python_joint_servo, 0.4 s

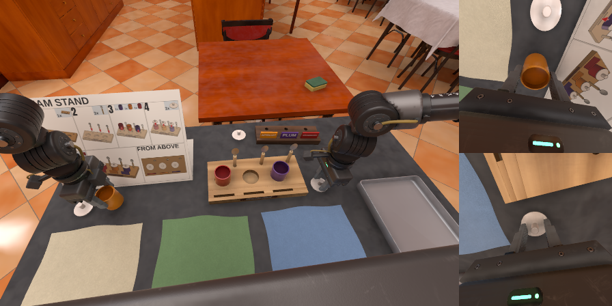R joints 97 54 -118 126 -69 -10 70, 393 -348 23, 0 0 -100, 100 -3 0, 34. L joints 106 51 -121 128 -66 -2 -108, 405 321 71, 0 -5 -100, 100 -2 0, 53. Torso joints 658. Base. Head -7 53. Camera 124 -9 586, 60 -7 -80, -12 -99 0
right.servo_j([1.685, 0.945, -2.068, 2.201, -1.197, -0.177, 1.230])
right.gripper.move(0.034)
left.servo_j([1.857, 0.894, -2.119, 2.242, -1.155, -0.042, -1.880])
left.gripper.move(0.053)
torso.move(0.658)
base.move(0.000, 0.000, 0.000)
head.move(-0.121, 0.919)

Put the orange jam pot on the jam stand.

right.servo_j([1.684, 0.946, -2.068, 2.200, -1.196, -0.177, 1.228])
left.servo_j([1.948, 0.828, -2.048, 2.316, -1.206, 0.062, -1.726])
left.gripper.move(0.049)
